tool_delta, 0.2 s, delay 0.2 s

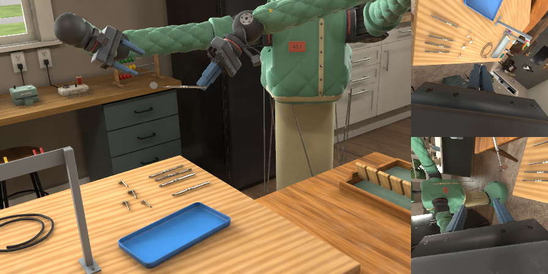R -222 268 1353, 77 56 30, -30 74 -60, 60. L -26 312 1221, -65 64 -41, -37 -74 -57, 5. Camera 1402, -2 36 93, 100 6 0

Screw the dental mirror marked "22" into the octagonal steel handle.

R500500500500500500500 L553502565510508454495
